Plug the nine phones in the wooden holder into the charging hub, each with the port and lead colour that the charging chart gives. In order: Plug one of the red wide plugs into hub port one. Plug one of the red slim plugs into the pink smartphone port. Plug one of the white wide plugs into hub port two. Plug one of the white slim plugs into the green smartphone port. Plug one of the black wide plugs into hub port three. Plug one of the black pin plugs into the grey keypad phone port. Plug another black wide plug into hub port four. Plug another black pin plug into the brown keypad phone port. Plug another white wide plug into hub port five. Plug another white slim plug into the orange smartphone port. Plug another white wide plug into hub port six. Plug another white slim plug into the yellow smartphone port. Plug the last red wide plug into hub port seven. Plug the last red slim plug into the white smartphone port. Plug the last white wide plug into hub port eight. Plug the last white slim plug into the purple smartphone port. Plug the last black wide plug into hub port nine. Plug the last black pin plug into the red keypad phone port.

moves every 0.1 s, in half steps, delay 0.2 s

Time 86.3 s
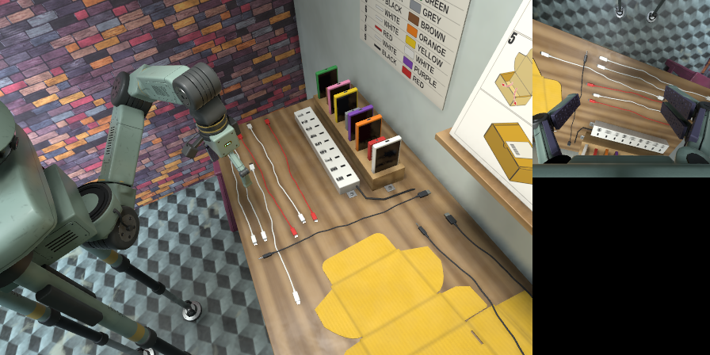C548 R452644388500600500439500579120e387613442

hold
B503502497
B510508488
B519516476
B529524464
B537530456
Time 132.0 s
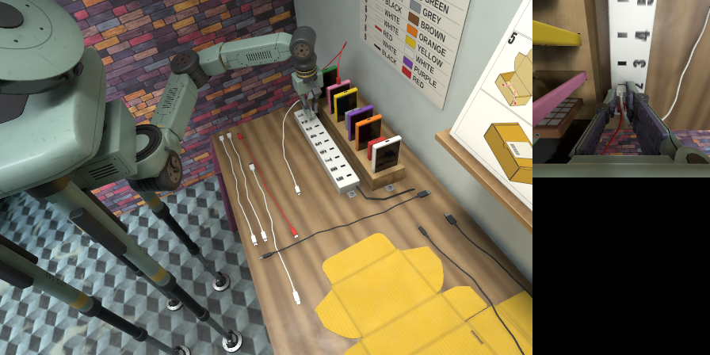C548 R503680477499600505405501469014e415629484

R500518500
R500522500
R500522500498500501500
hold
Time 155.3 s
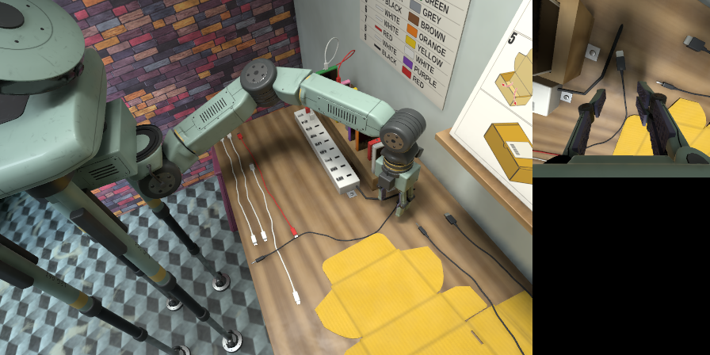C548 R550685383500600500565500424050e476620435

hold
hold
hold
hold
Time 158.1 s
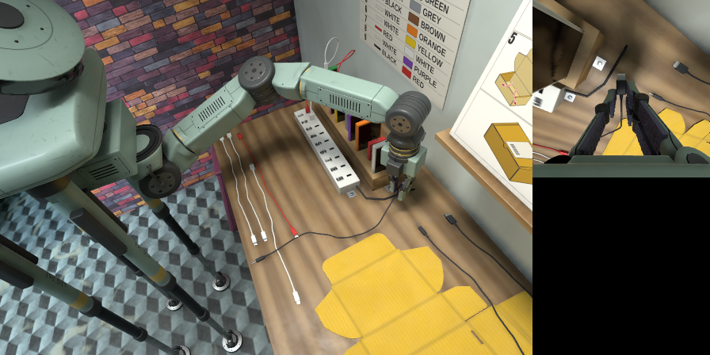C548 R551672385504600497575495434015e472613438

R438380476481488484500e459486548
R434382475480488488500e457482542
R428384474478488490500e467494536
R423384471475486492500e471494530
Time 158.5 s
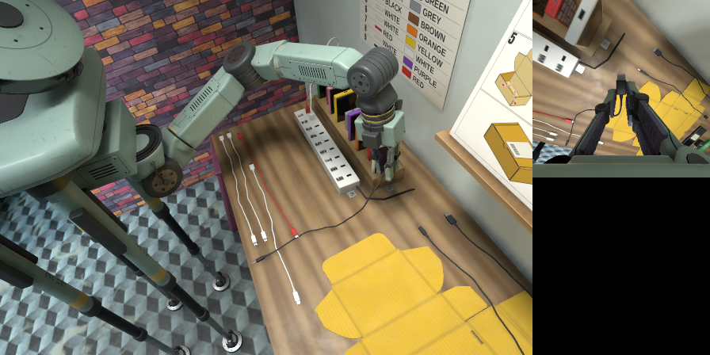C548 R538646380517598486579478442015e463610449

R419390469473486496500e467486526
R413390466469488500500
R409396464467488504500
R406400464464488507500
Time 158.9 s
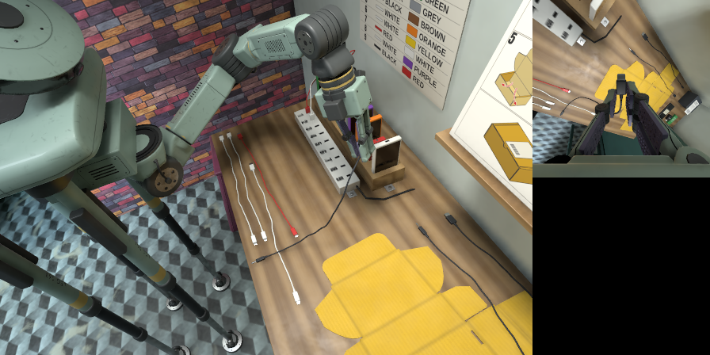C548 R522622374524592471582464455015e456607455

R402402462461488510500
R400404462459488511500e471498522
R398402460457486511500e471498522
R400404462457486511500e470496520
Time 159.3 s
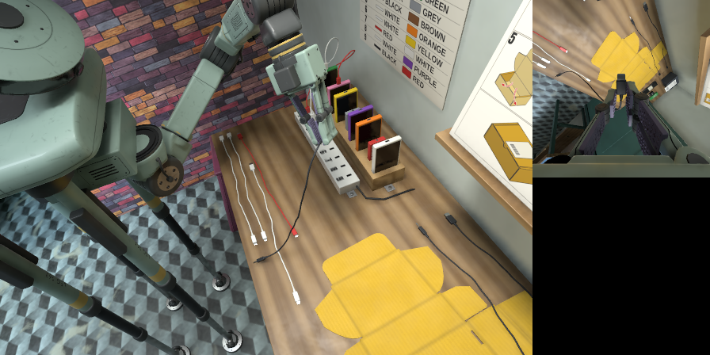C548 R502601367524583450587459473015e448604460

R406408464459486511500
R440424470466478516500
R479444478471466522500
R525472489477460525500
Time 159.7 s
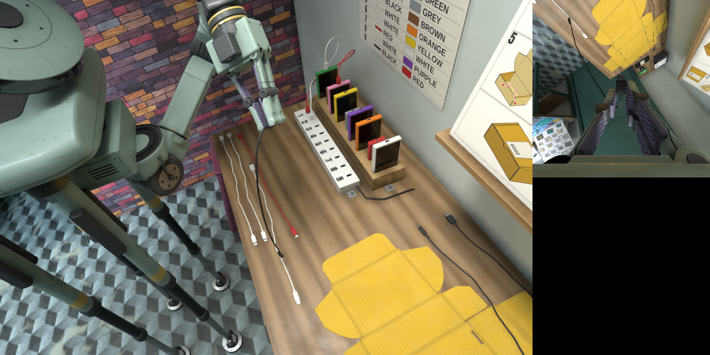C548 R482582360525568432592461495015e441600463

R556500505485460526500
R571532529495462525500e484492503
R562556552504466520500e479504512
R540578579516474515500e471514525
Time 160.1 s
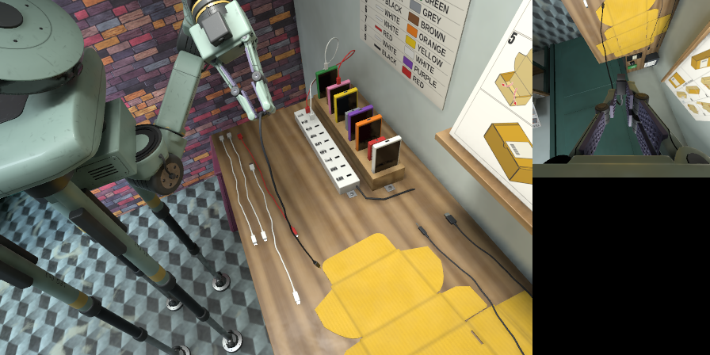C548 R488578359533565431595479525015e436596463

R519592597529486512500e466520528
R503596602535496510500e468524530
R498602606538500507500
R496600603538504507500
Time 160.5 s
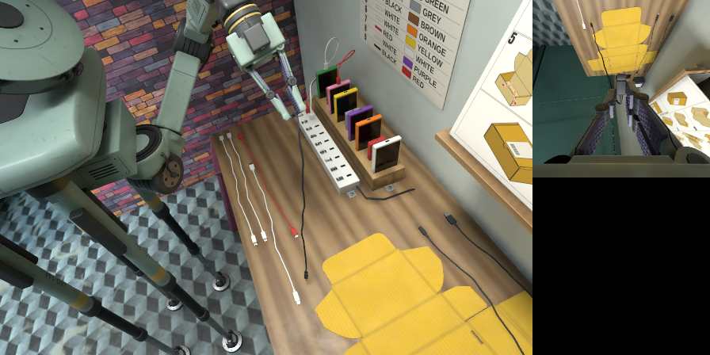C548 R495595376535577446592484537015e429600469

R494602605539510506500
R492602601538520507500
R492600599533530508500
R492604596531546508500
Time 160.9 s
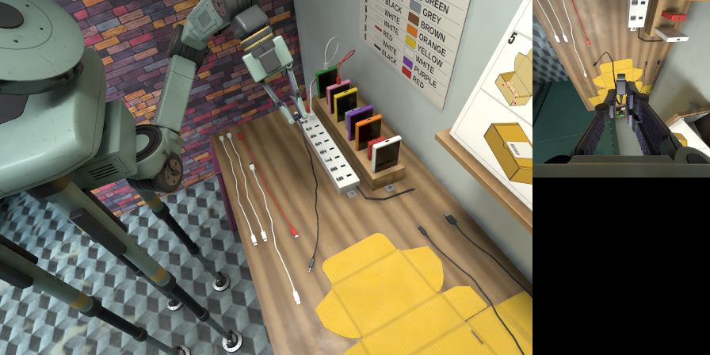C548 R495616397530589466594479528015e422607476

R491608594529560507500
R490606590526574506500e484552521
R490602584525586508500e475524514
R490594574524590506500e474504506
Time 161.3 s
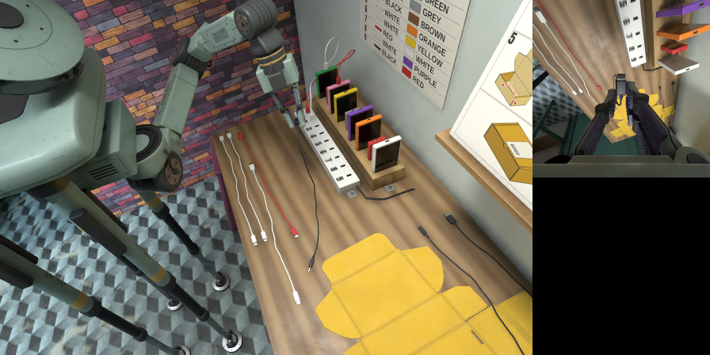C548 R493638417516596478598481488015e420620481

R489594570522592505500e478504505
R489592567521590500500e477510507
R490596566520588499500e471504506
R493606553516570497500e471518509
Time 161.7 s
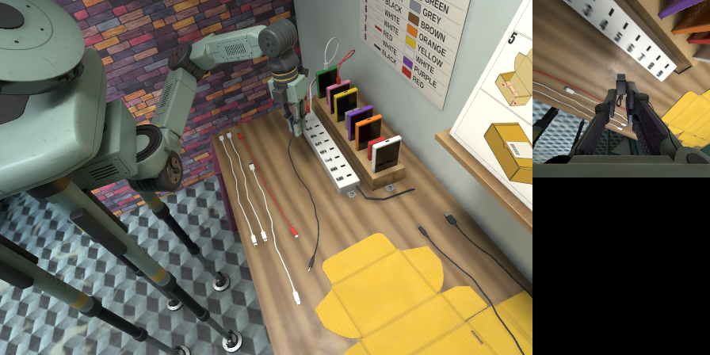C548 R491658433501599489570492430015e415622483

R494612536512550495500
R499596517507528496500
R500568506
R500536500
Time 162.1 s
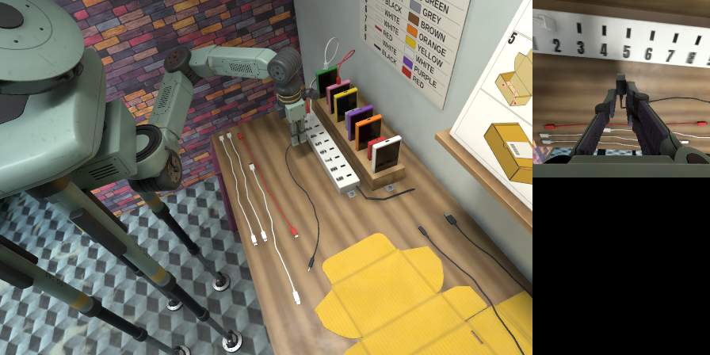C548 R490681443500600499532499405015e410629485

hold
hold
hold
hold
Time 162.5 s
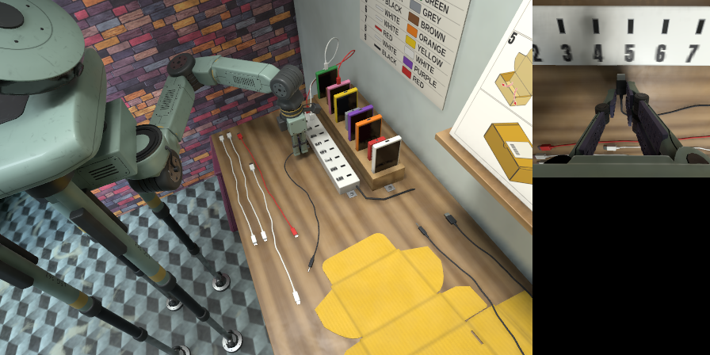C548 R490687443500600500530500405015e410631486

hold
hold
hold
hold
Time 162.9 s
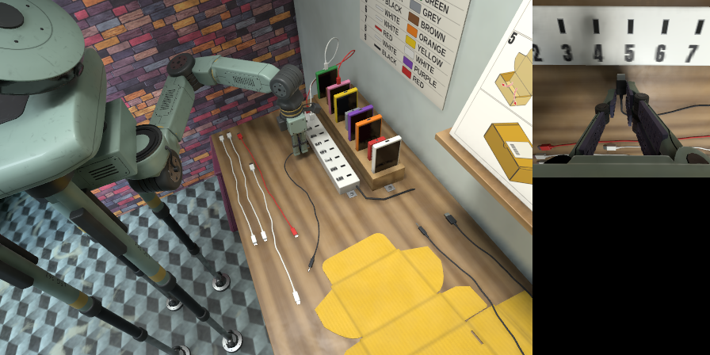C548 R490687443500600500530500405015e410631486

hold
hold
R510504502
R518506506
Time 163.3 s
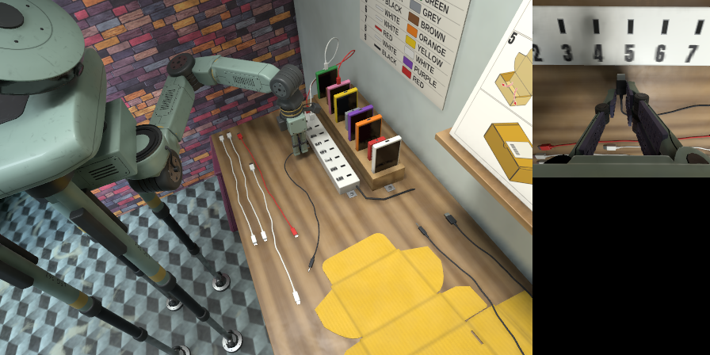C548 R490687443500600500530500405015e410631486

R518504506497500500500
R514498504
R511490504
R512482505
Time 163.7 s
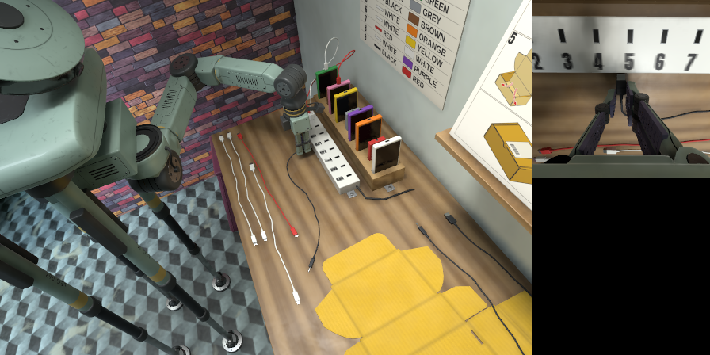C548 R493688444500600499530499405015e413632485

R515478505
R518480506
R519484507
R521488509
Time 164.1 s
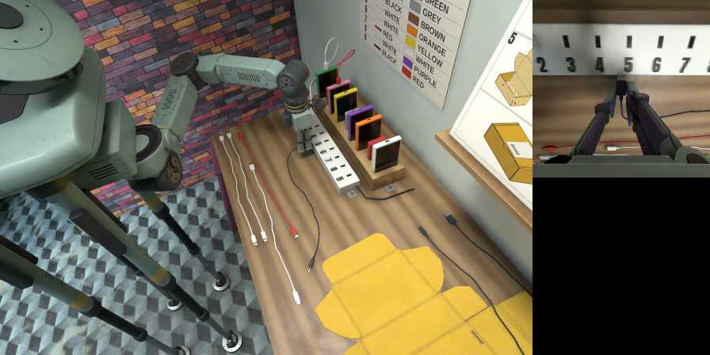C548 R494685445499600498530499405016e414630485

R521492509
R519494507
R514496504
R504496502502500499490
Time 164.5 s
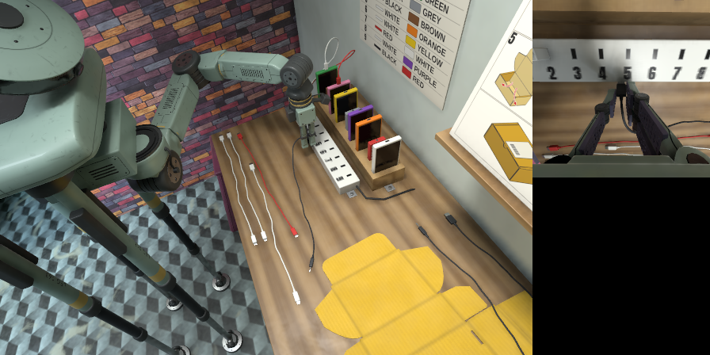C548 R498682446500600499530499405015e417629484

R496480498
R489462496502502499500
R486440499500514500500
R488430505498530501500
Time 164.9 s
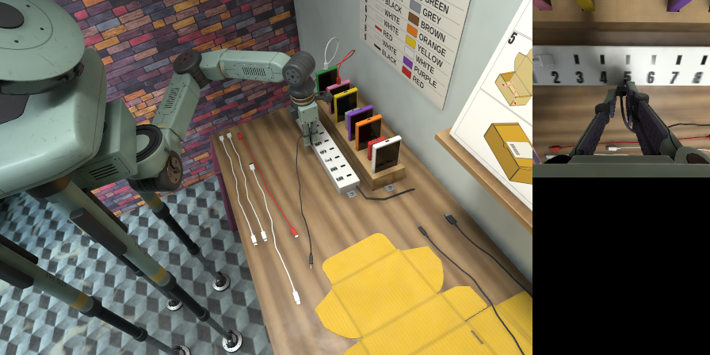C548 R499679446501600499530499405015e416627484

R501448517500556503500
R516480528501578504500e515484493
R526496533501590504500e519492494
R526496533501592504500e518486493
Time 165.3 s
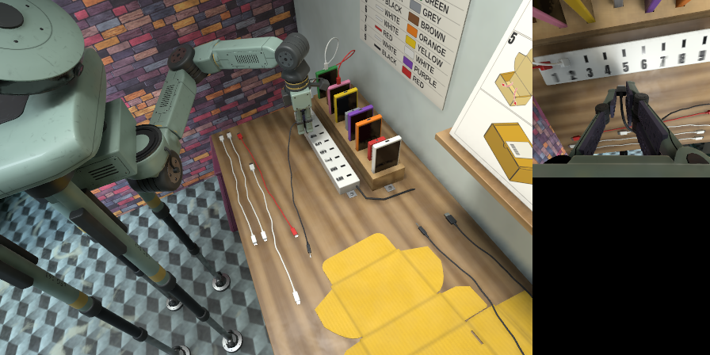C548 R498668448500600499501499400014e417623483

R526496533503594503500e518488493
R526496533504594502500e516494494
R526496533504592502500
R523500536504590502500
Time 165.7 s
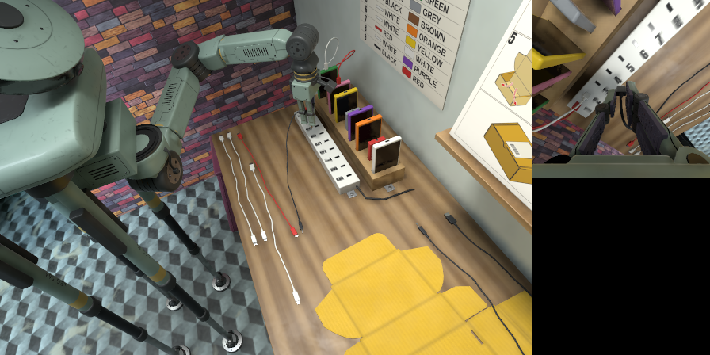C548 R503667455497600502439499421014e421621481

R512520539503568500500e497496500
R502540543503542500500e483498504
R494546542502520499500e478508508
R490542532
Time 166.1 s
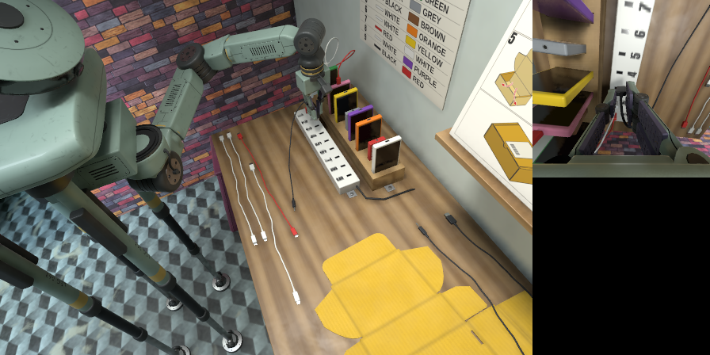C548 R507670463498600505407500464014e421622481

R493524516
hold
hold
R500500500
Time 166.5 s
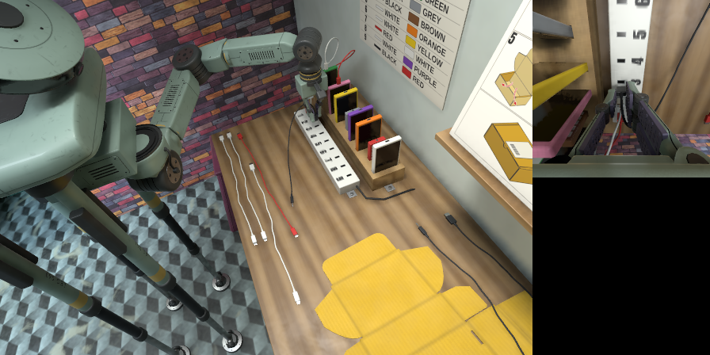C548 R506676468499600506405501469014e418624483

hold
hold
hold
hold
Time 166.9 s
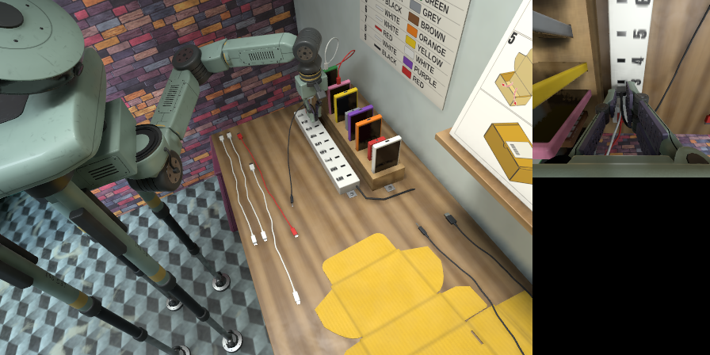C548 R506676468499600506405501469014e418624483

R501504502497502500500
R501508502494502500500
R500512500492500499500
R502510499492498499500
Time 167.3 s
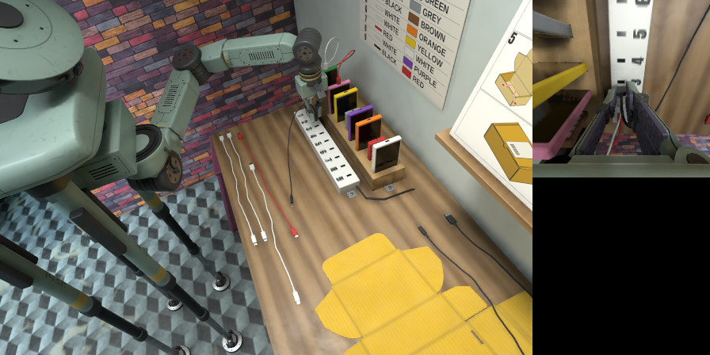C548 R506677468499600504405500470014e418625483

R502510499493500498500
R500512500
R498512501
R500512500
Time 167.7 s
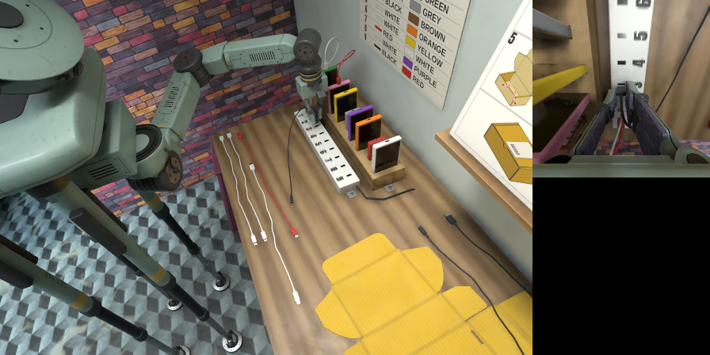C548 R506679468500600499405500470014e418628484

R500514500
R500516500
R500520500
R500522500
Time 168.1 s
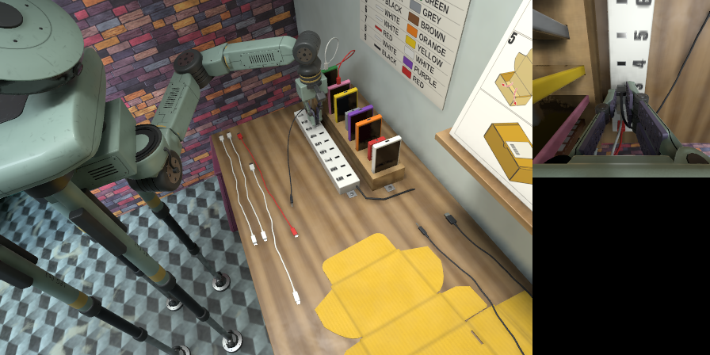C548 R506681468500600499405500470014e417629484

hold
hold
hold
R500506500
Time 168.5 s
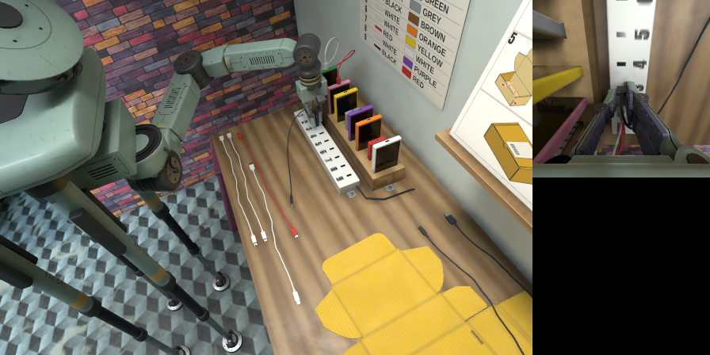C548 R506682468500600499405500470014e417629484

R500498500
hold
hold
R500496500
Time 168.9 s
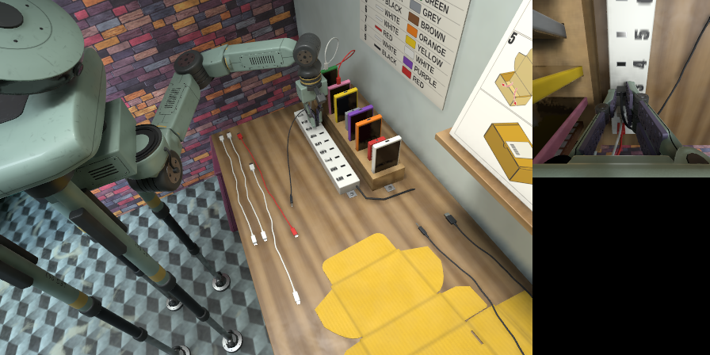C548 R506682468500600499405500470014e417629484

hold
hold
R500496500500500500513
hold
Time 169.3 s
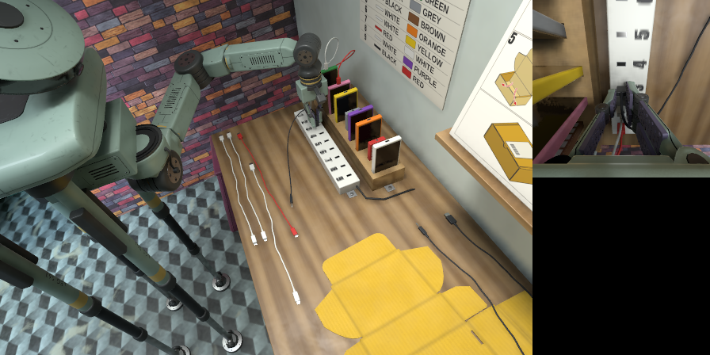C548 R506682468500600499405499470014e417629484

hold
hold
hold
R500500500
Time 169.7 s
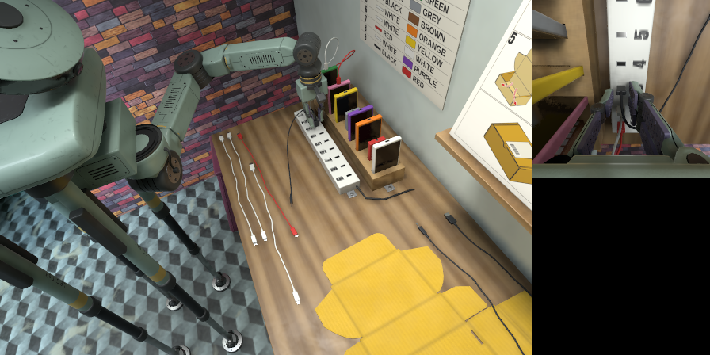C548 R506681468500600499405500470028e418629484

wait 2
R507490478
R515476456
R519444445
R514418451500500500515
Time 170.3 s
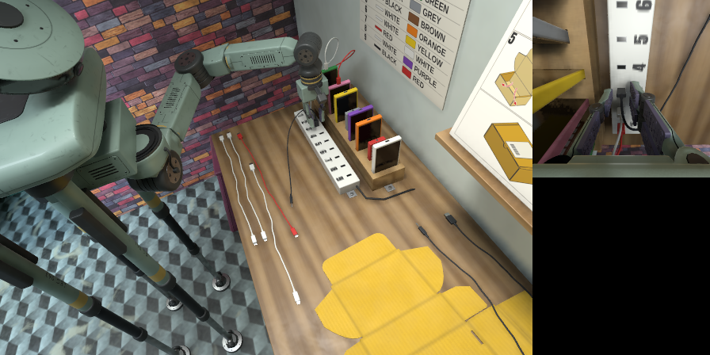C548 R508679464500600499405500470028e420627483

R496402446500504500500
R474412435501510502500
R455446413501516502500
R444480390500520500500
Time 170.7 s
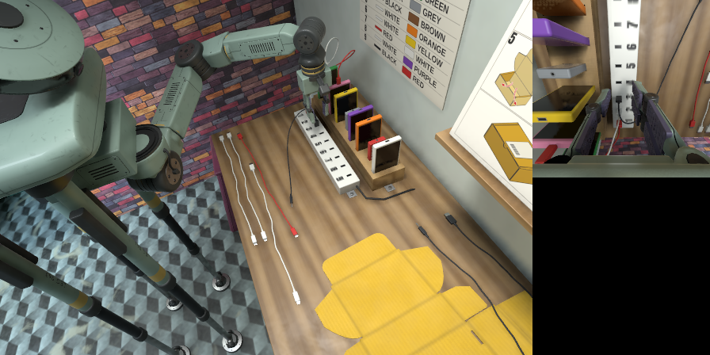C548 R507661452500600500404500473043e423617480

R439498381498524501500
R438500377498524501500
R438502377498524501500
R439510381498522501500
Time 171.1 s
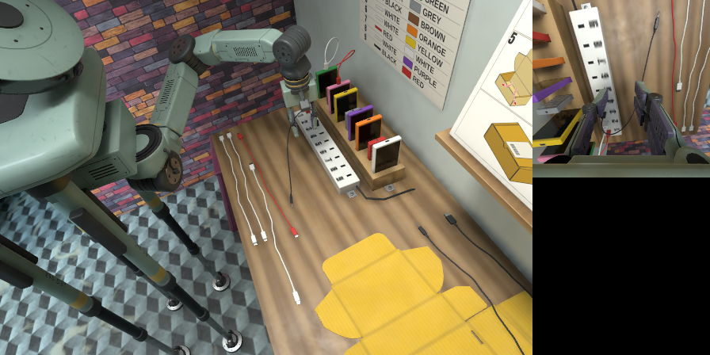C548 R494658428500600501401500489043e421614479

R446536393497520503500
R456564414497516503500
R473592447496510501500
R488602476497504500500
